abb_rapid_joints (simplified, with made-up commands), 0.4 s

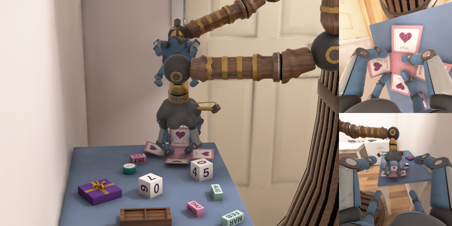R joints 99 40 -121 89 120 -69 28, 463 -166 1031, 6 98 -21, 70 -19 -69, 140, tips 0 -80 179, 80 0 179, 0 80 179, -80 0 179. L joints -7 -7 -2 94 21 -86 -42, 459 75 846, -4 -35 -93, -65 72 -25, 65, tips 0 36 174, 48 5 178, -5 -49 179, -34 0 175. Torso joints 645. Base. Camera 523 1665 1472, -2 -95 -31, -100 2 0
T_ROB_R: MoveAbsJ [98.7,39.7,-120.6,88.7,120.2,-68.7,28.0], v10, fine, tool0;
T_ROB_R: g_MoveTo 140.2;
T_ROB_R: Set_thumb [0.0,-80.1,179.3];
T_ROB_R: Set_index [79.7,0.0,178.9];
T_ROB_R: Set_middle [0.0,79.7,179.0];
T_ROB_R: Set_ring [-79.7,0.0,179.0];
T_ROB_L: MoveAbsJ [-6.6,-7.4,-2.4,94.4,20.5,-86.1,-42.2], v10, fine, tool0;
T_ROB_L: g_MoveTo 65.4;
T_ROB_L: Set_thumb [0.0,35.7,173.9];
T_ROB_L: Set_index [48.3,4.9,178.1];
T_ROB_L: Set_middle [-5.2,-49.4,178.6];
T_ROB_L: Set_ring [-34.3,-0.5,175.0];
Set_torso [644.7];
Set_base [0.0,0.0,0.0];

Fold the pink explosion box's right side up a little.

T_ROB_R: MoveAbsJ [98.9,39.8,-120.7,88.9,120.2,-68.6,28.1], v10, fine, tool0;
T_ROB_R: g_MoveTo 140.5;
T_ROB_R: Set_thumb [0.0,-80.0,179.3];
T_ROB_R: Set_index [80.2,0.0,178.8];
T_ROB_R: Set_middle [0.0,80.2,178.8];
T_ROB_R: Set_ring [-80.2,0.0,178.8];
T_ROB_L: MoveAbsJ [-11.4,-6.8,-7.5,97.3,5.7,-88.7,-31.8], v60, fine, tool0;
T_ROB_L: g_MoveTo 113.9;
T_ROB_L: Set_thumb [0.0,69.4,178.8];
T_ROB_L: Set_index [66.9,0.0,179.0];
T_ROB_L: Set_middle [0.0,-66.2,179.0];
T_ROB_L: Set_ring [-69.4,0.2,178.8];
